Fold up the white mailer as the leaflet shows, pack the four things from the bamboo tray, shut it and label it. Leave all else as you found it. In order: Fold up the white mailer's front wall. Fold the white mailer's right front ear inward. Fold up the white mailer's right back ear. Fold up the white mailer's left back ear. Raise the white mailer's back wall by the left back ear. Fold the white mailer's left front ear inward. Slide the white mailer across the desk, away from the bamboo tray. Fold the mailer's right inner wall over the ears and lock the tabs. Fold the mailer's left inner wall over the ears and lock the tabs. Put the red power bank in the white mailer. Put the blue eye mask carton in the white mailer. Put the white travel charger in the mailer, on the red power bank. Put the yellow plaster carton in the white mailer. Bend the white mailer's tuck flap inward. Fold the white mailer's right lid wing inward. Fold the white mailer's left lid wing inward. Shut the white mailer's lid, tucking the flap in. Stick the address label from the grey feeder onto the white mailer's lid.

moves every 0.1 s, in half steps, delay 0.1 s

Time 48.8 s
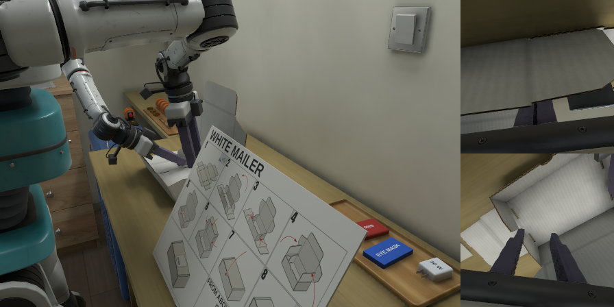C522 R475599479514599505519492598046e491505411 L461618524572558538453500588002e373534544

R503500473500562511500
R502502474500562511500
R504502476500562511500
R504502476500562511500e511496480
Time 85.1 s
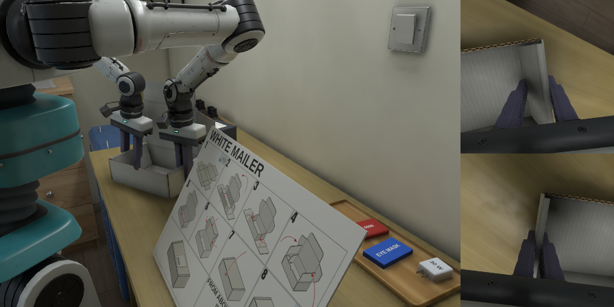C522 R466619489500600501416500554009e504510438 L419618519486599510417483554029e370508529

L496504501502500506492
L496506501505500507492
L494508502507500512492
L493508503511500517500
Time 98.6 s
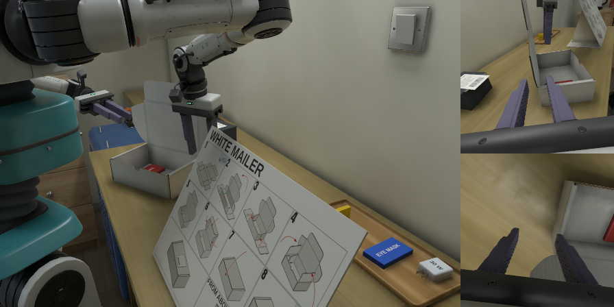C522 R483597484507599512416499554065e514503419 L413587545581526447445500416032e319537525

R604502435499506498500
R602506431497510499500
R598510426498512501500
R595512423500514500500e499502413
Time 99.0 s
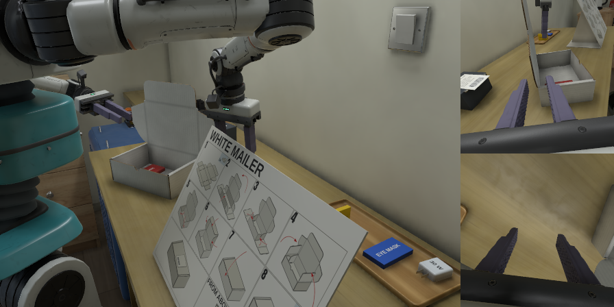C522 R506597469508599512419500558069e519504396 L413587545581526447445500416032e319537525

R592512422499516498500
R592512422499516498500
R594514420499516498500
R592514422500516500500
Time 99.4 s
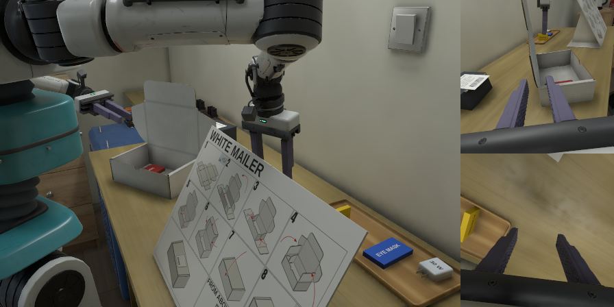C522 R527600452509599511426499567069e518505377 L413587545581526447445500416032e319537525

R592514422498516501500
R594514422497516499500
R594512422499516498500
R592512422499516498500
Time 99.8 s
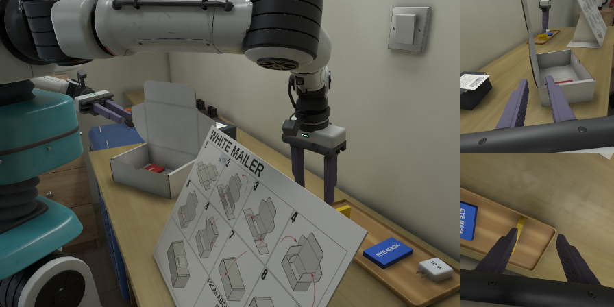C522 R548603434510599509435500576069e515507365 L413587545581526447445500416032e319537525

R592514422499516498500
R592514422499516498500
R595512423499516498500
R588512428499514498500
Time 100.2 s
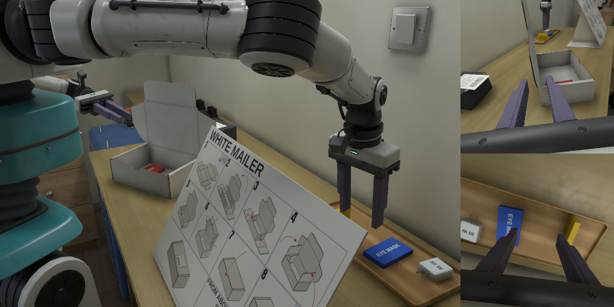C522 R569606416511599508445500583069e514508361 L413587545581526447445500416032e319537525

R554508456499508498500
R518502485
hold
hold
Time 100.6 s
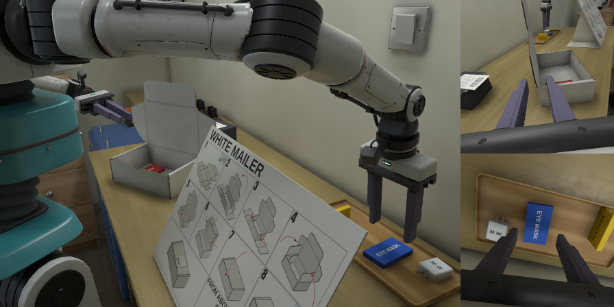C522 R578608408512599507449500586069e515510364 L413587545581526447445500416032e319537525

R500524500
R499548498
R499550498
R500540500
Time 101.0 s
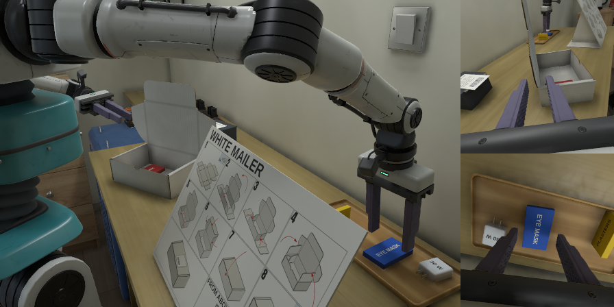C522 R578614408512599507449500586069e515511366 L413587545581526447445500416032e319537525

R500534500e499522509
R500528500e495534498
R499518496
hold
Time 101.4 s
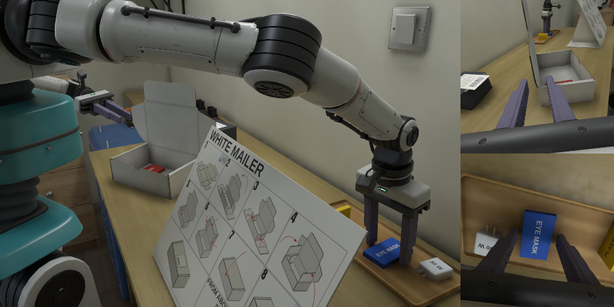C522 R578621408512599507449500586069e515516368 L413587545581526447445500416032e319537525

hold
R500500500500500500497
R500500500500500500496
hold
hold
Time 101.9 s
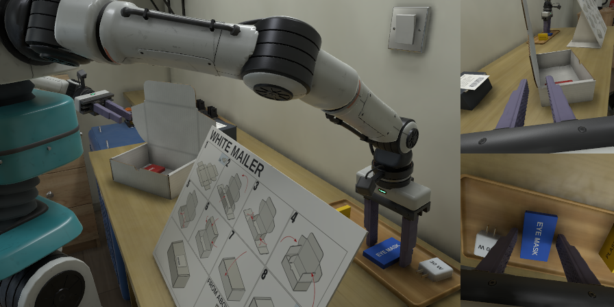C522 R578621408512599507449500586069e515517368 L413587545581526447445500416032e319537525

R500500500500500500497
hold
R500500500500500500497
hold
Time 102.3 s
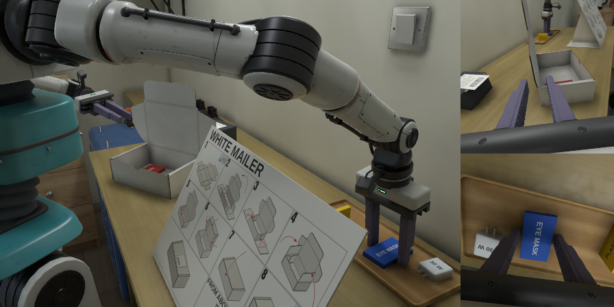C522 R578621408512599507449500586062e515517368 L413587545581526447445500416032e319537525

R500500500500500500497
hold
R500500500500500500497
hold
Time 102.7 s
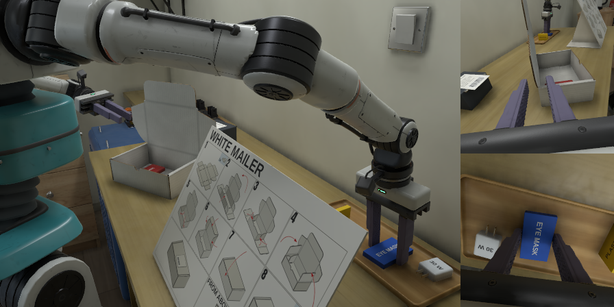C522 R578621408512599507449500586056e515517368 L413587545581526447445500416032e319537525

R500500500500500500497
hold
R500494500
R500468500
R500446500
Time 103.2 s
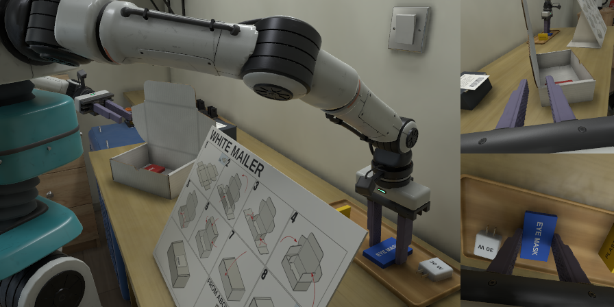C522 R578621408512599507449500586051e515517368 L413587545581526447445500416032e319537525

R500460500
hold
hold
hold
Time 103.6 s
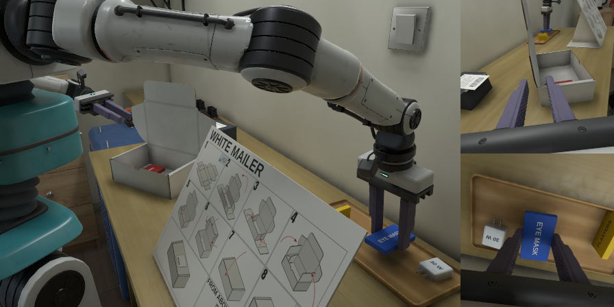C522 R578613408513599507449500586051e514514365 L412587545581526447445500416032e319537525

R480466516
R460436535
R442438550500496500500
R429456561501492502500
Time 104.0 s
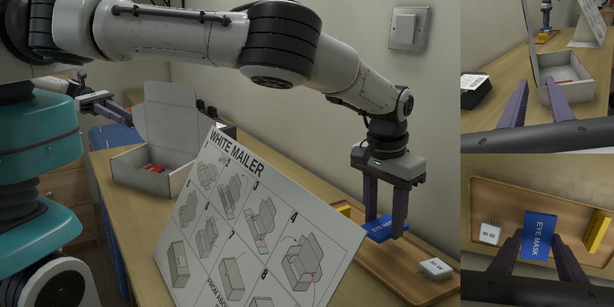C522 R574606412513599507449500586051e513511361 L413587545581526447445500416032e319537525

R419476569501488502500
R415488575501484502500
R412494578501482502500
R411496581501482502500
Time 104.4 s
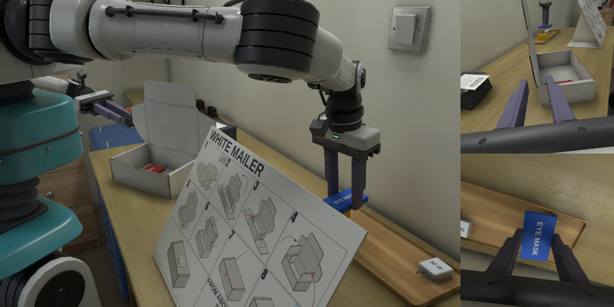C522 R557600427512599508442500581051e513510359 L413587545581526447445500416032e319537525

R410496579500482500500
R412494578500482500500
R412494578501482502500e517506556
R412494578501484502500e516504560
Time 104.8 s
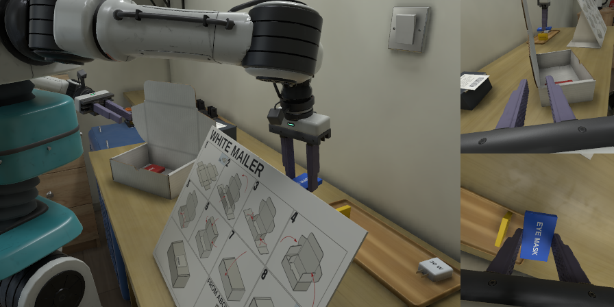C522 R539599442511599510432500573051e515512367 L413587545581526447445500416032e319537525

R412494578501484502500
R411494576501482502500
R412494578500482500500
R409494577500484500500
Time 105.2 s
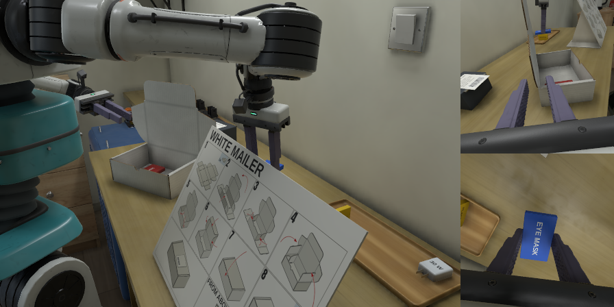C522 R517597462509599511422500563051e519514381 L413587545581526447445500416032e319537525

R405496570501488502500
R402498563501492502500e492510586
R399502555e486508589
R397504550500498500500
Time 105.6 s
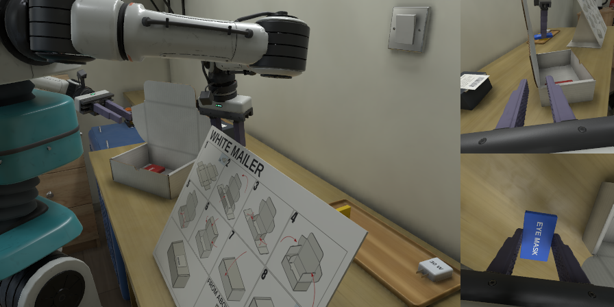C522 R499596476508599512417500555051e518517401 L413587545581526447445500416032e319537525

R398506547
R401506548
R401504550
R403506549
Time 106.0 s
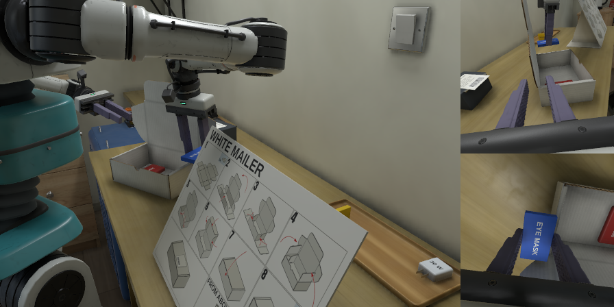C522 R473597489508599511416500554051e512520421 L413587545581526447445500416032e319537525

R406514546
R417526540
R448548526
R481568512
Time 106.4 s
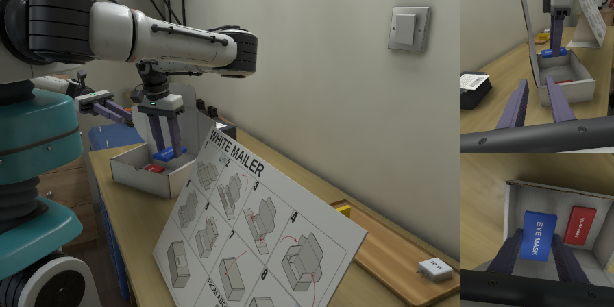C522 R453601499508599511416501554051e500524439 L413587545581526447445500416032e319537525

R496576501
R500572500
R500554500
R500536500502500499509
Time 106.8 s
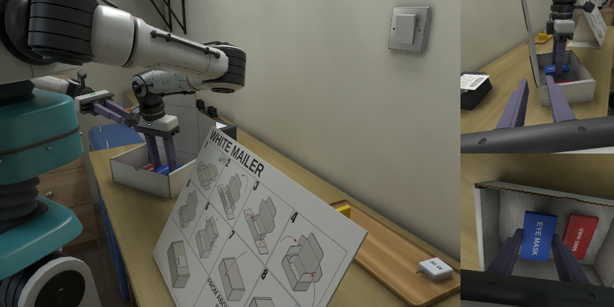C522 R450617500508599511416500554051e496532441 L413587545581526447445500416032e319537525

R502518499
hold
hold
hold
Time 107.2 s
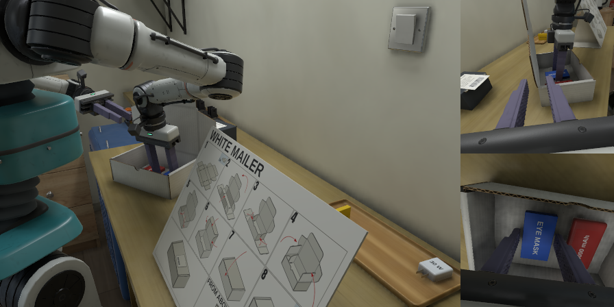C522 R450621500508599512416500554060e495535440 L413587545581526447445500416032e319537525

hold
hold
R500460500
R500420500
R504404499
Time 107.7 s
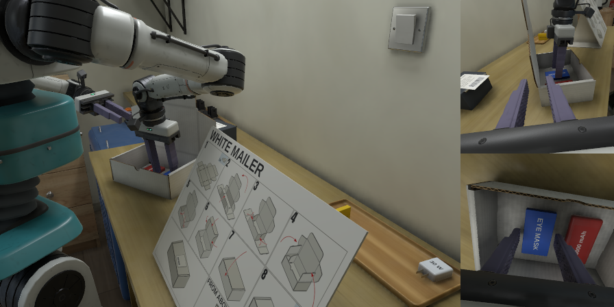C522 R451615501508599512416500554060e496533440 L413587545581526447445500416032e319537525

R514410492
R550438475
R586468457
R606484447
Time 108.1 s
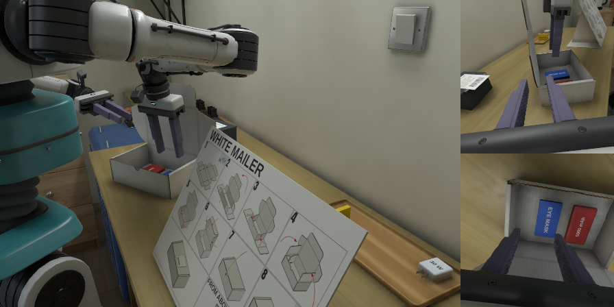C522 R458599496508599512416500554060e503523437 L412587545581526447445500416032e319537525

R607492444
R607496444
R609496444498500501497
R608496440499504498500
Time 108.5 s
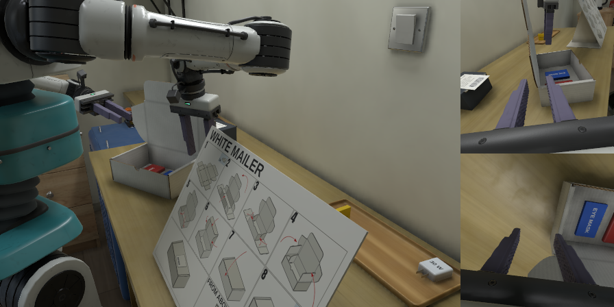C522 R482597484507599512416500554060e515519415 L413587545581526447445500416032e319537525

R605500439499508498500
R602504431499510496500
R600506426499514496500
R597508423498518494500
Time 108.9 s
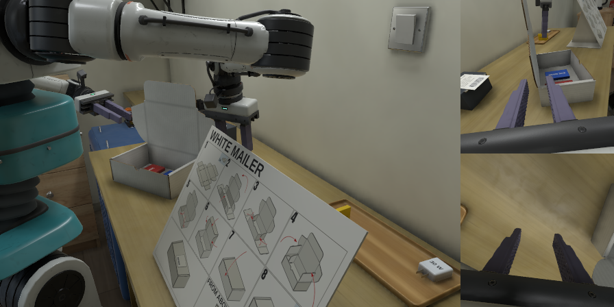C522 R506597469509599511419501559057e519516393 L413587545581526447445500416032e319537525

R594510422498518494500
R594510422500520494500
R596510421500520494500
R594510422498520494500
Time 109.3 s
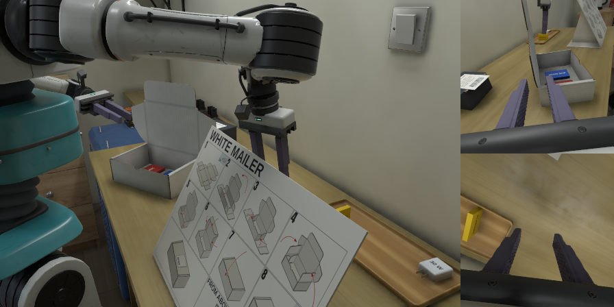C522 R524599454514599509428504569057e518514375 L413587545581526447445500416032e319537525

R594510422498520494500
R594510420500520494500
R594510420500520494500
R596510421500518494500
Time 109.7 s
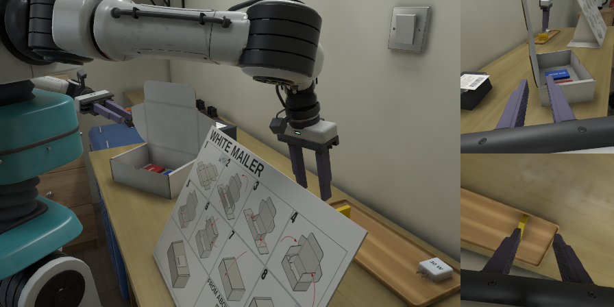C522 R548601434520598506441507580057e514512363 L413587545581526447445500416032e319537525

R596510421498518494500
R594510420498520494500
R594510420500520494500
R594508420500520494500
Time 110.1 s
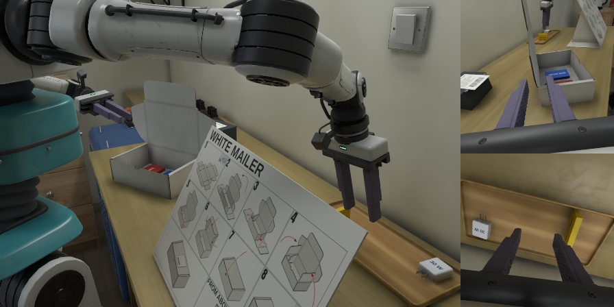C522 R569604416524597502454509588057e512511358 L413587545581526447445500416032e319537525

R594508420500520494500
R594510422500520494500e513506523
R588510426498518494500
R554502456499510496500
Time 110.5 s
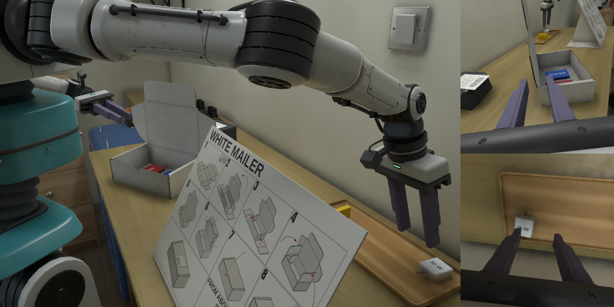C522 R590606398527596498468511594057e513512361 L413587545581526447445500416032e319537525

R516502485
R503500501
R501500502499500498500
hold
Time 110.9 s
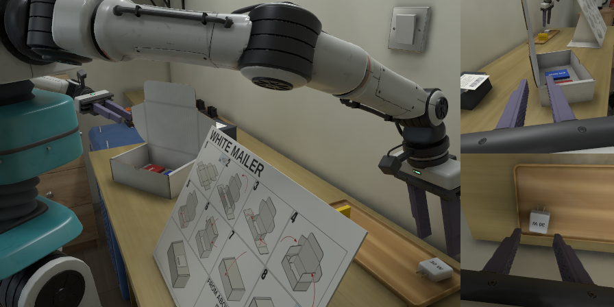C522 R594606394528596497471511595057e514513364 L412587545581526447445500416032e319537525

hold
R501524497
R502548495
R500548496500498500500
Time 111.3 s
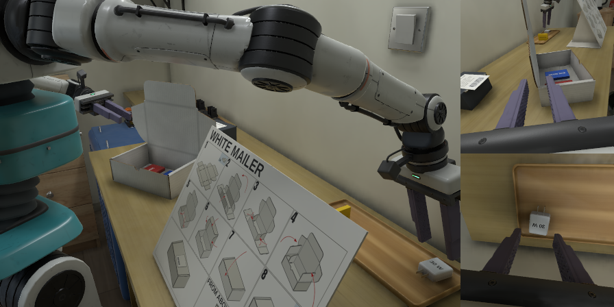C522 R595610394528596497471512595057e514514364 L412587545581526447445500416032e319537525

R499538498
R499534498
R500530500
R502518499
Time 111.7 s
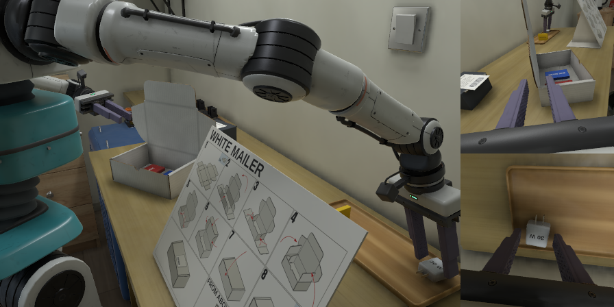C522 R595618394528596497470512595057e515517368 L413587545581526447445500416032e319537525

R500506500
hold
R500498500500500500497
hold
hold
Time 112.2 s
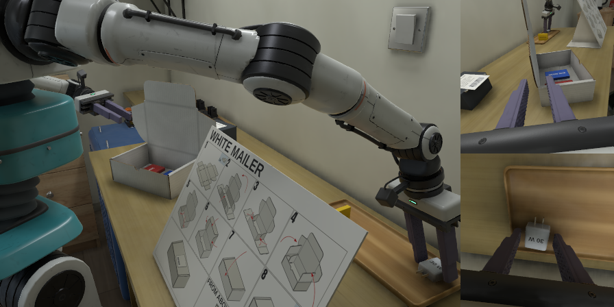C522 R595620394528596497470512595057e515519369 L413587545581526447445500416032e319537525

R500500500
R500500500500500500497
hold
R500500500500500500497
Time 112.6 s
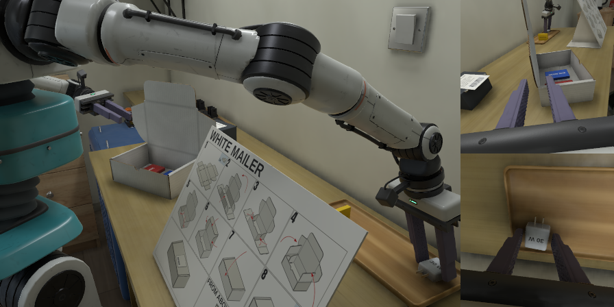C522 R595620394528596497470512595051e515519369 L413587545581526447445500416032e319537525

hold
R500500500500500500497
hold
R500500500500500500497
